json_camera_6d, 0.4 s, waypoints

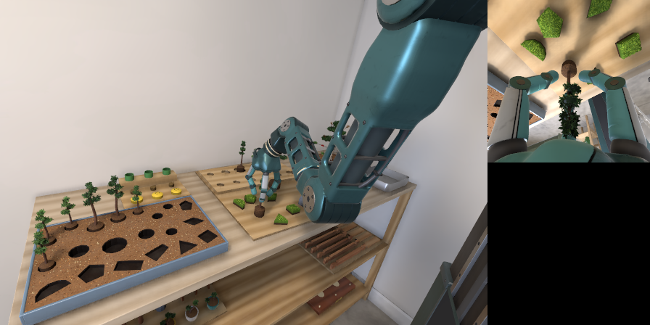R 61 104 787, -10 92 37, 83 28 -48, 39, tips 0 -28 153, 24 14 153, -25 14 153. Base. Camera 477, 10 -92 -37
{"arm": {"position": [0.061, 0.104, 0.787], "rotation": [0.547, -0.261, 0.795, 0.831, 0.283, -0.478], "gripper": 0.039, "thumb": [0.000, -0.028, 0.153], "index": [0.024, 0.014, 0.153], "middle": [-0.025, 0.014, 0.153]}, "base": [0.000, 0.000, 0.000]}

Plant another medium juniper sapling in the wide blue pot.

{"arm": {"position": [0.059, 0.116, 0.791], "rotation": [0.547, -0.264, 0.794, 0.831, 0.286, -0.477], "gripper": 0.018, "thumb": [0.000, -0.017, 0.152], "index": [0.014, 0.009, 0.151], "middle": [-0.015, 0.009, 0.151]}, "base": [0.000, 0.000, 0.000]}
